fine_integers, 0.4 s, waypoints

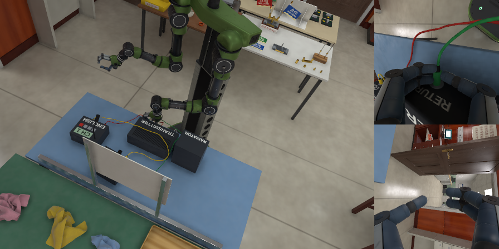R 528 -434 286, 87 -41 -26, 24 -11 96, 32, tips 0 -25 129, 12 24 131, -12 24 131. L 379 -18 31, 29 -41 -87, -44 75 -50, 7, tips 0 15 128, 12 -8 131, -12 -11 130. Base. Camera 1063 1008 1631, -45 -43 -78, -81 57 16
52786,-43397,28648,16145,10256,7846,3191,0,-2514,12903,1151,2387,13051,-1151,2387,13072,37909,-1844,3084,-7666,27751,-7298,720,0,1467,12832,1151,-809,13063,-1152,-1117,13017,0,0,0

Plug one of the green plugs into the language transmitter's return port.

52838,-43367,28646,16137,10259,7836,3195,0,-2544,12892,1152,2319,13036,-1151,2312,13054,37850,-1892,3034,-7689,27757,-7316,616,0,1567,12732,1151,-1156,12963,-1152,-1318,12917,0,0,0
